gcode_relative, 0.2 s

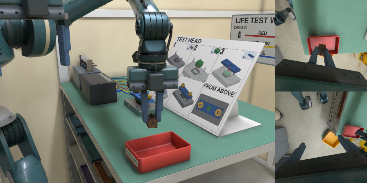R 415 42 1109, 0 0 -100, 0 100 0, 110. L 490 275 957, 0 0 -100, 62 78 0, 21. Base. Camera 826 -136 1178, -65 70 -29, 73 68 -1

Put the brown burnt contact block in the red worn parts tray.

T2 G91 G1 X3.6 Y3.5 Z-13.1 A0.0 B0.1 C6.1 S0.0
